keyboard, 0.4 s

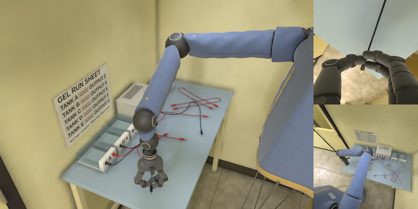R -44 936 756, 0 100 -1, 98 0 22, 0, tips 0 -11 159, 15 1 158, -15 11 161. Base. Camera 1016, -1 55 83, 100 2 0

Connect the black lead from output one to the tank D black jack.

> d1 f1 w8
